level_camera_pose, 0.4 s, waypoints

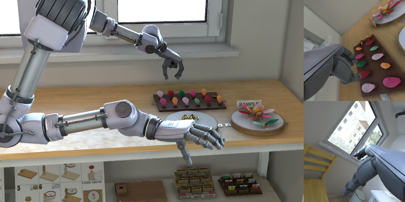R 153 678 1195, 67 71 -19, 67 -70 -24, 96, tips 15 -12 123, 26 105 124, 5 106 125, -16 106 122, -40 102 103. L 103 808 2095, -3 100 9, -94 0 -34, 34, tips 15 -22 124, 23 -71 126, 5 -71 125, -11 -40 66, -27 -38 60. Base. Camera 930, 1 41 91, 100 -2 0
R538670549567571481567430476096t500500500i500500500m500500500r500500500l500500500 L526702774497600509406500466034t500500500i500500500m500500500r500500500l500500500 B500500500

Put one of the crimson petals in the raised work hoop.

R538669549567571481567430476096 L525704779498599511401500485034t499501500
